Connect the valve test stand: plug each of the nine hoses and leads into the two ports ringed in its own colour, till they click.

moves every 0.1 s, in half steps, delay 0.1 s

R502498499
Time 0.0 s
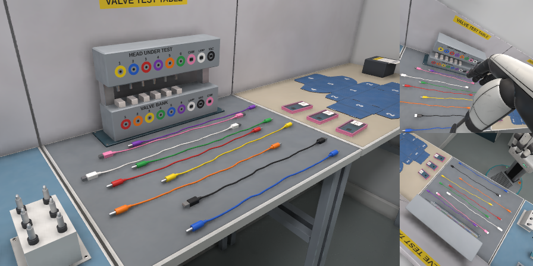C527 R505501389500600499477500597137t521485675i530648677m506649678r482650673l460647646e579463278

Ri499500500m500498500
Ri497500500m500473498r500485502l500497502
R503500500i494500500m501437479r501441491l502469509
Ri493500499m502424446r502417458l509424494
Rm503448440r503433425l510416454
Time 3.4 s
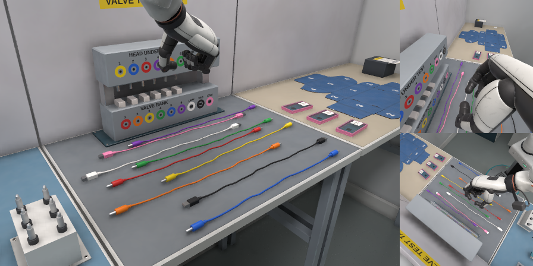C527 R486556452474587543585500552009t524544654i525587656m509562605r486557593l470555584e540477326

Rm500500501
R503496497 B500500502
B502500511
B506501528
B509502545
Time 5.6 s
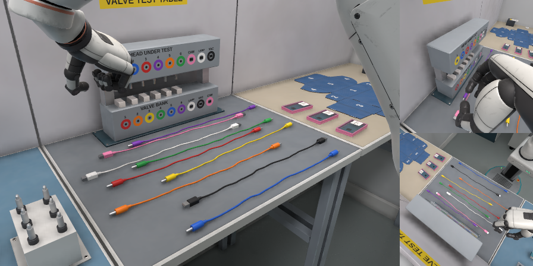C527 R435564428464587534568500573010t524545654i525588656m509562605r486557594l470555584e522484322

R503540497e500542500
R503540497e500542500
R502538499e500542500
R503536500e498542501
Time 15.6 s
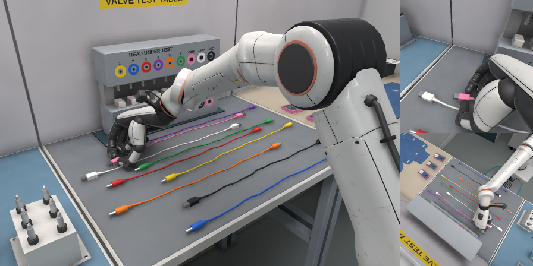C527 R443615432462587468435500576006t525547655i525585657m509561606r486557594l470556584e537524345

Ri501495500
Rt499504500i501495500
Rt499502499i500497499m500501499
Rt500509496i501492495m500500496r500500496l501500497
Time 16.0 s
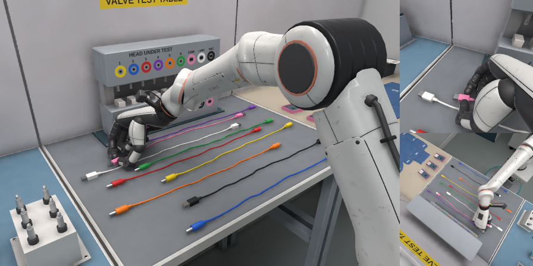C527 R443615432462587468435500576003t526547655i526581657m509561606r486557594l470556584e537524345

Rt500515494i502487493m500499495
R499502498t500514495m500500495r500500496l501501496
R500496500t500512496i502490495m500500495r500500496l501501496
R500486500m500500496r500500496
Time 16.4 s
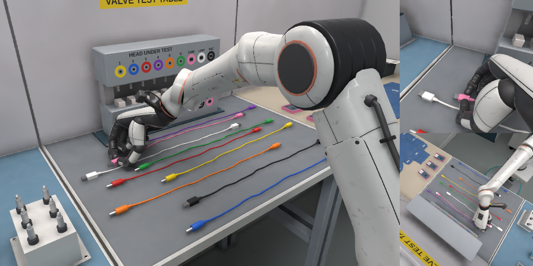C527 R443615431462587468435500576001t526548654i526579656m509561600r486557589l470556580e537524345

R502476499i502490495m500500496r500501496l500501497
R502464499t500508497i501493497m500500496r500501496l500501497
R506458501500502500500t500505498i501496498m500500496r499501496l500501497
R528458521502518496500m500500496r499501496l500501497
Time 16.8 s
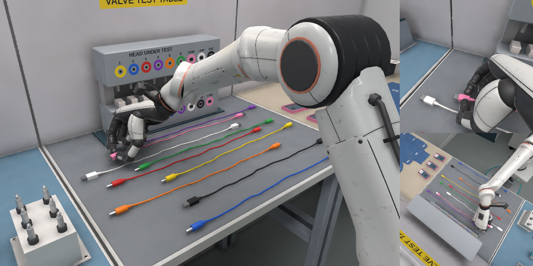C527 R443610432462587468435500576001t525549655i526580657m509562594r486558584l470558576e537523343

R553460545504536492500i501495498m500501497l500501497
R576472564505548491500t500506498i501494497m500502498r500502498l500501498
R592486577504554489500t500507497i501493496m500502498r500502498
R595494577502554490500t500508497i501492496
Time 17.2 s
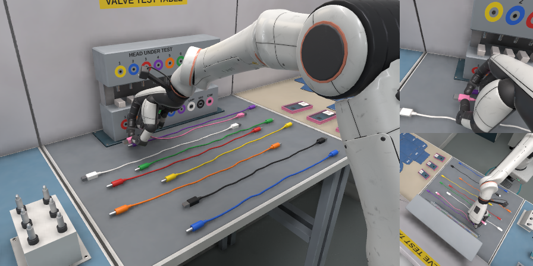C527 R455604443460589481459501591002t525549655i526580657m509563590r486559581l469559573e541518338

R594496576502554490500t500509496i501491495r499502499
R595498574502554490500
R597498573502554493500t501509496
R601498575502554496500
